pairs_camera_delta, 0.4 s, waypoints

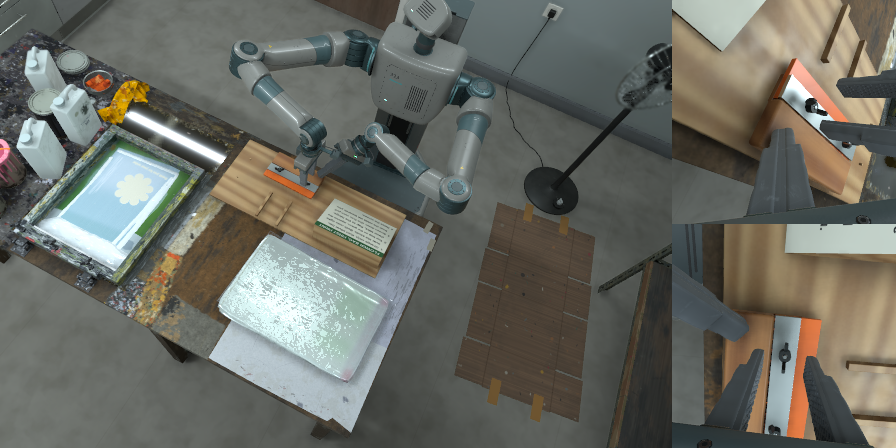R -102 -167 1770, -11 45 89, -50 75 -44, 42. L -53 -184 1821, -75 48 45, -58 -17 -79, 0. Base. Camera 1579, 11 -45 -88

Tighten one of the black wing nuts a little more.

R: position x=-6 y=+11 z=+20 rotation rx=+0.0 ry=+0.0 rz=-0.1 | L: position x=-2 y=+7 z=+13 rotation rx=+0.7 ry=+1.4 rz=-0.9 | base forward=+0 left=+0 turn_left=+0.0
